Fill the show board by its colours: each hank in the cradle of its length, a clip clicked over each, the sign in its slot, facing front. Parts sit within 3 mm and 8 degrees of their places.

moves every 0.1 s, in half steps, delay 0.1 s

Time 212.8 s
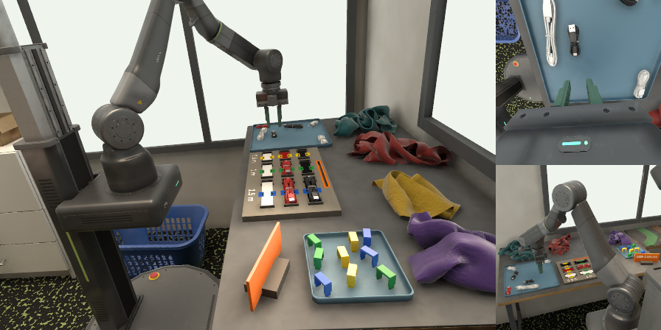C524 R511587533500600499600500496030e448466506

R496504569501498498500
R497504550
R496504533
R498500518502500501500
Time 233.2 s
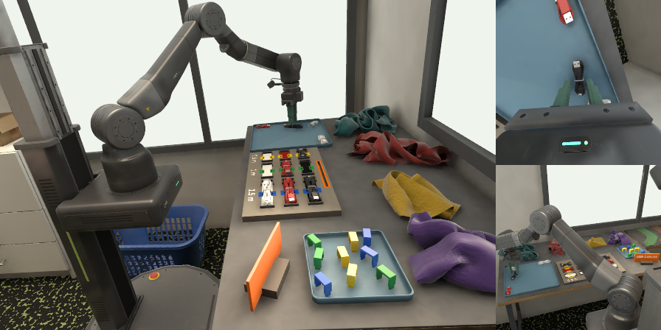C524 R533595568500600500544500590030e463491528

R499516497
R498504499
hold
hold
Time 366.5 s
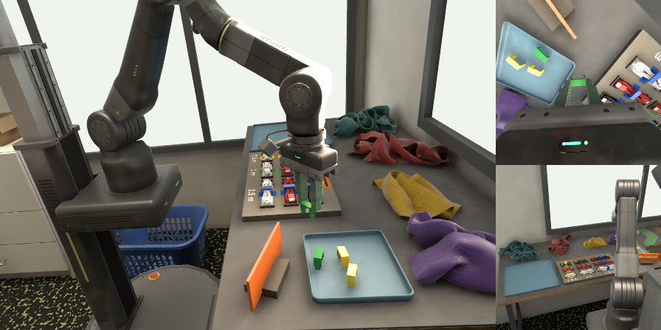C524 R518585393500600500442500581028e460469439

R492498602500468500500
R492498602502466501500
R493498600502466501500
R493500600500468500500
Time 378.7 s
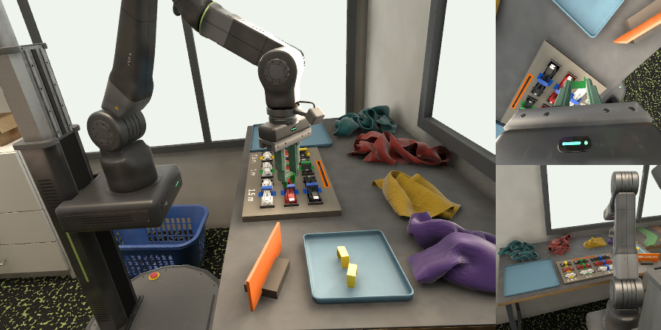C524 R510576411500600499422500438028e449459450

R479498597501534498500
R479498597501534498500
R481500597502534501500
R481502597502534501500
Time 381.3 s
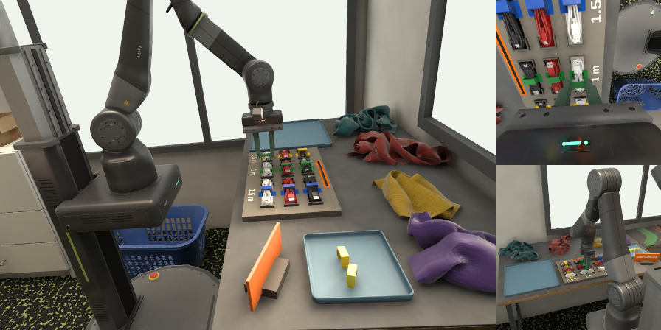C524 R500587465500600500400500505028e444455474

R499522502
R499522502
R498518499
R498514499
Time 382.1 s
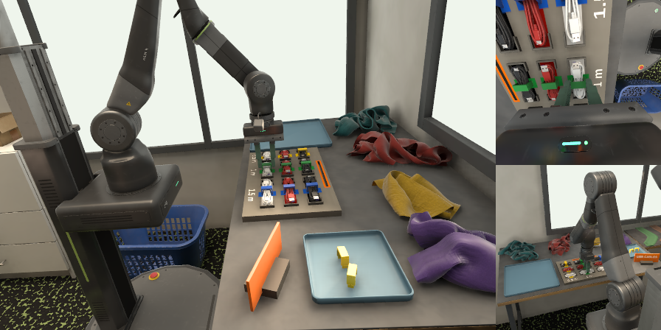C524 R500595465500600500400500505028e450459475

hold
hold
R498508499
R498516499
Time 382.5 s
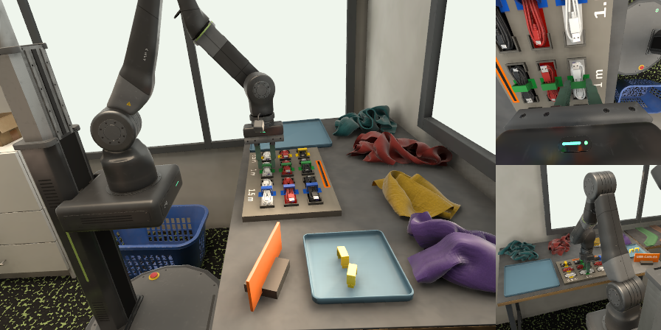C524 R500595465500600500400500505028e451459475

R498522499
R498528499
R498530499
hold
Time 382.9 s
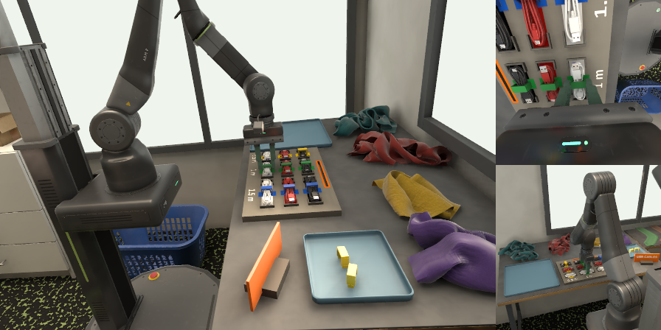C524 R500596466500600500400500505028e452459475

hold
R498520499
R498512499
R498504499
R498500499
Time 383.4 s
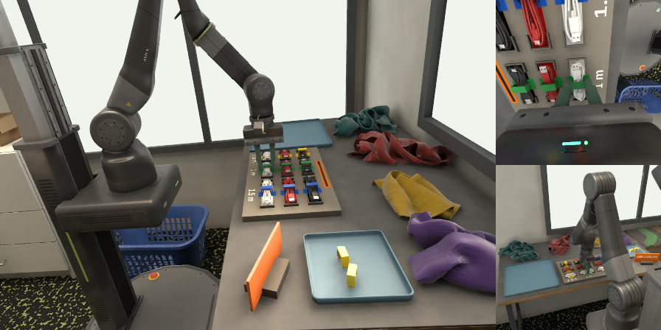C524 R500596466500600500400500505028e451459475

R498498499
R498496499
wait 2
R498496499500500500510
R498496499500500500509
hold
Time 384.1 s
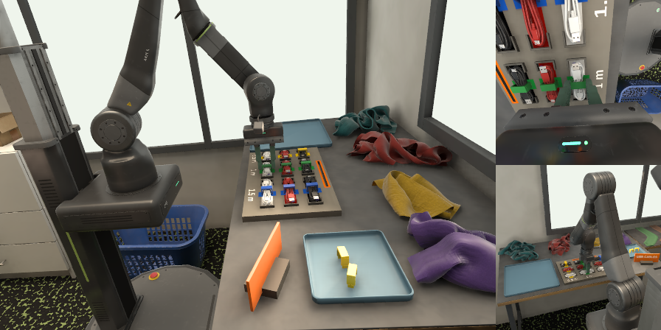C524 R500596465500600500400500505028e451459475

hold
hold
hold
R498492499
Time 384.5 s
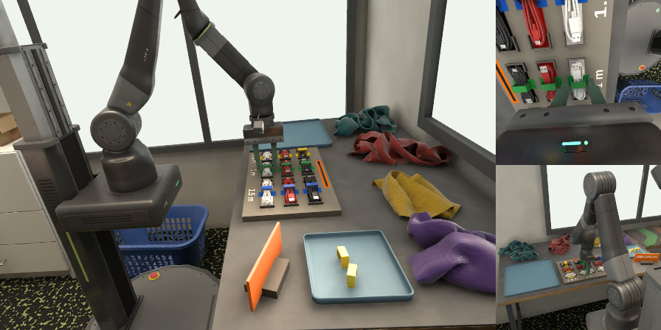C524 R500596465500600500400500505037e451459475

R498480499
R501470492500506500500
R506462477500514500500
R512466455500522500500
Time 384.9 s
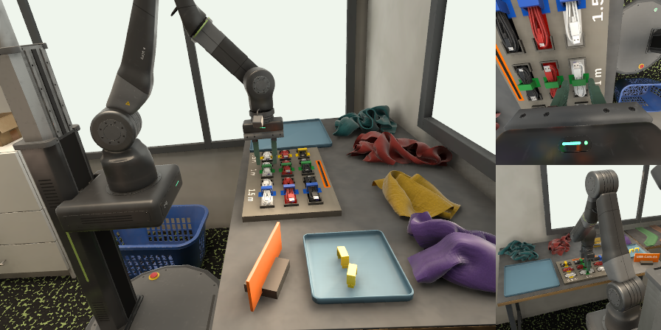C524 R500592465500600500400500507037e448457475

R518478434500530500500
R521490420500534500500
R523496415500534500500
R524498413500536500500
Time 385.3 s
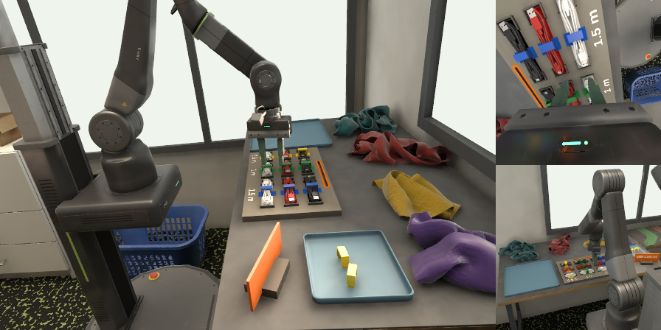C524 R504587451500600500404500528037e447457468

R524500413500536500500
R525500415498534499500
R525500415498534499500
R523498415498534499500
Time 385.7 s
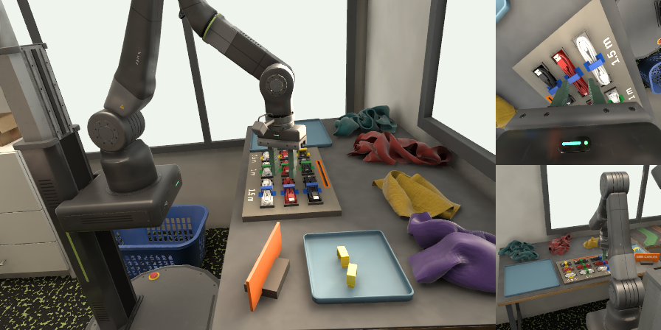C524 R510587430500600500417500555037e453460458

R524498413498536499500
R523498415498536499500
R523500415500534500500
R523500415500534500500
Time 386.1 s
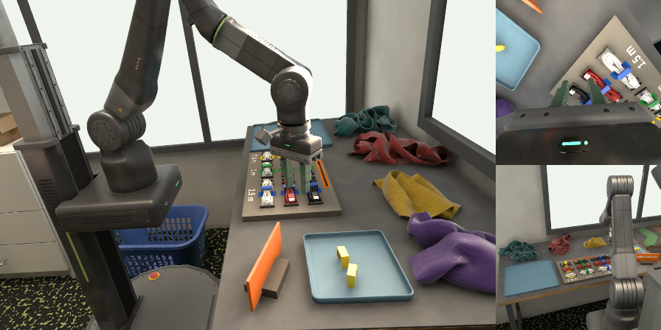C524 R516587410500600500435500576037e458465448

R525498413498534499500
R525498415498534499500
R525498415499536497500
R522500417499536497500
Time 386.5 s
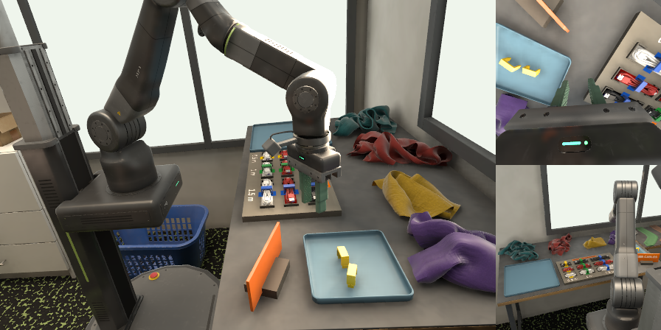C524 R522587391500600500457500590037e463472438

R521500420500534500500
R520500428500532500500
R518502439498532499500
R513502454498528499500
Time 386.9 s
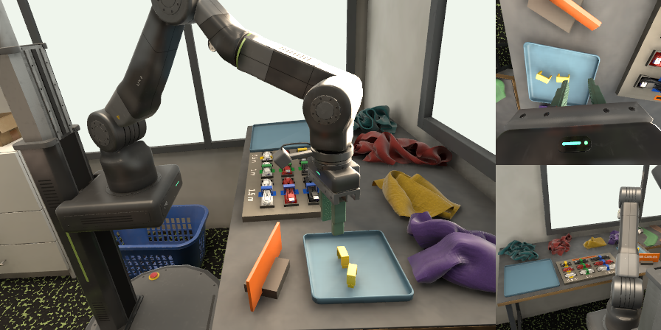C524 R526587375500600501479499598037e467480428

R510502467498520499500
R505500481500512500500
R502498490500506500500
hold
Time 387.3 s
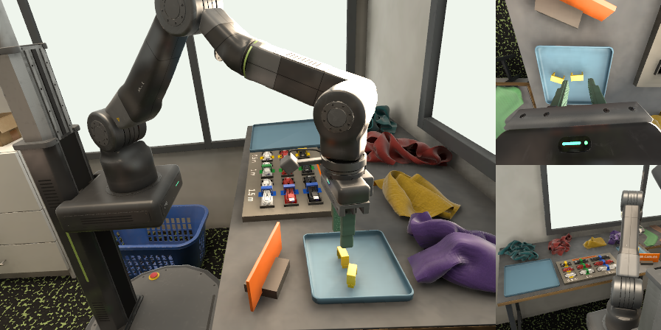C524 R529588367500600500496500600037e469485423

hold
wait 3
R499498504
hold
R499498504
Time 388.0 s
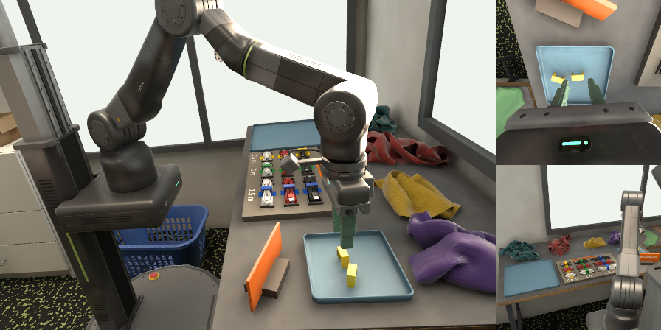C524 R529588367500600500496500600037e469486423

hold
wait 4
R499504502
R499512502
R500522500
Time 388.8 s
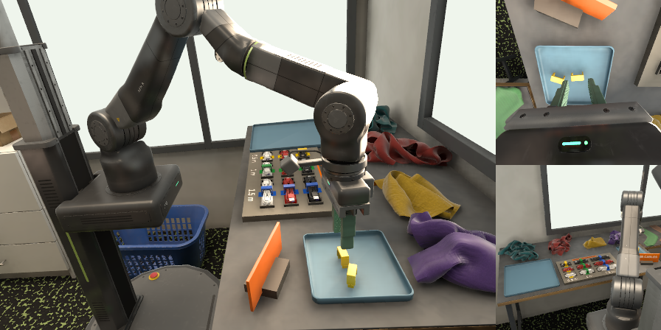C524 R529588367500600500496500600037e469486423

R498528499
R497530501
R497526501500502500463
R499516502
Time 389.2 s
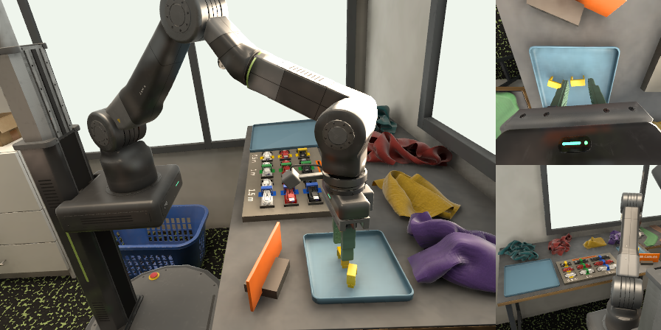C524 R529595367500600500497500600037e471489422

R499506502
hold
hold
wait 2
R497484501
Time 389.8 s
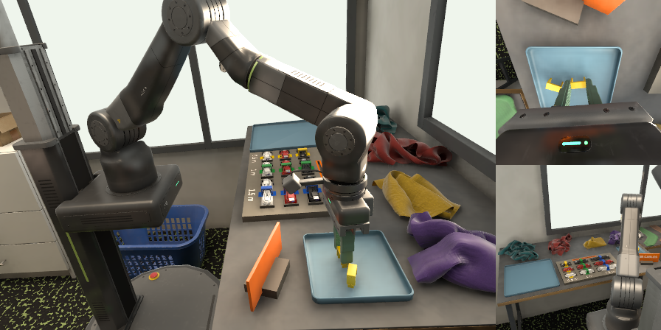C524 R529597367500600500497500600028e472490421

R499468504498498499500
R498452510498494499500
R496448522500490500500
R493458549500482500500
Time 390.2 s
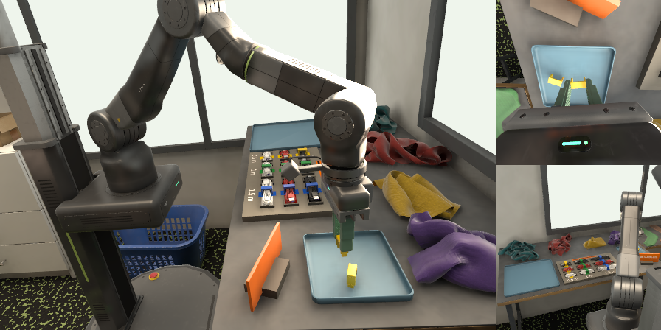C524 R529591367500600500495500600028e470487423

R489474575500474500500
R489486594500468500500
R489494600502466501500
R487498604500466500500
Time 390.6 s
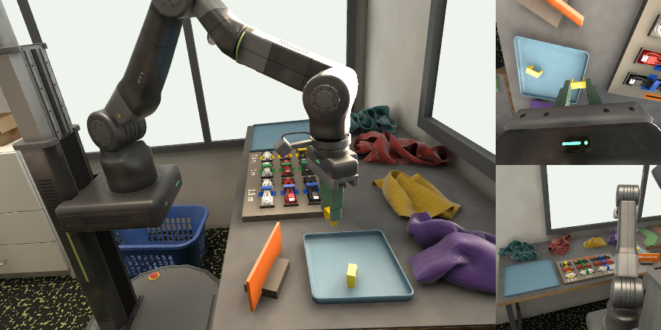C524 R527585382500600500477500597028e466477432

R487498604500468500500
R487498604500468500500
R487498604502468501500
R487498604502468501500
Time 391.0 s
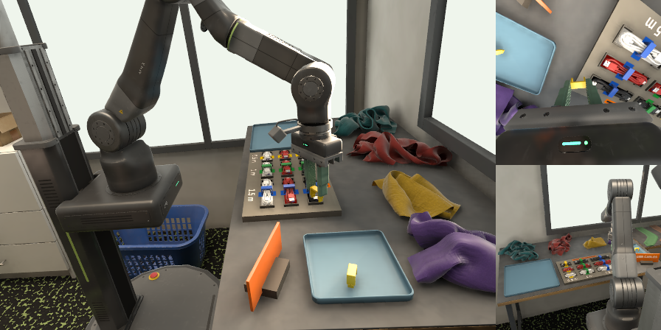C524 R525585405500600499453501588028e463470445

R488498602500466500500
R488498602500466500500
R488498602502468501500
R485498603502468501500
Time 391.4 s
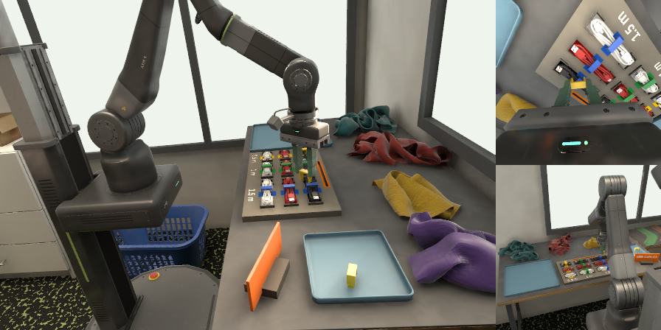C524 R523585428500600499432501573028e459465456

R485500603500468500500
R488498602500466500500
R488498602502466501500
R488498602503468499500
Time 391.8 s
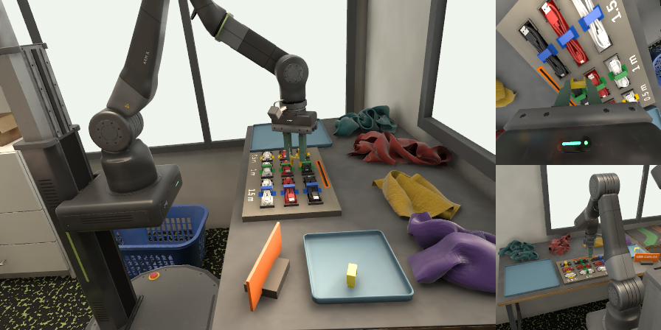C524 R520585453500600499414500551028e456462468

R486500601501468498500
R487502598500468500500
R490502592502468501500
R490504579502468501500
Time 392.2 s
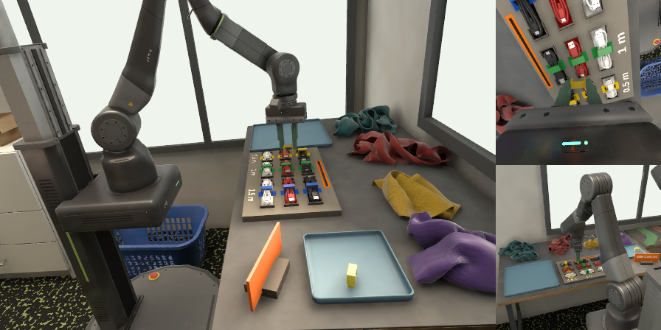C524 R517585476500600499404500528028e453460478

R490506567502472501500
R493506549500478500500
R495504532500484500500
R496502518502490501500
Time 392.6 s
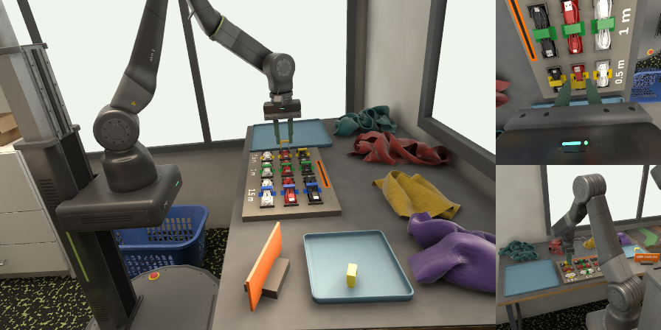C524 R516587489500600499400500508028e452461485

R497500508
hold
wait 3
R497498497
R498498495
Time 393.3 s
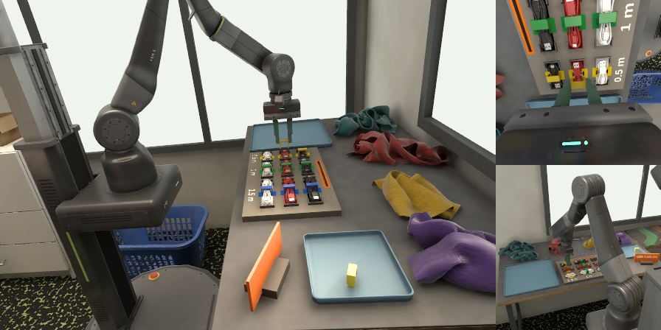C524 R516587491499600500400499505028e452461486

hold
hold
hold
R498510499
R498520499
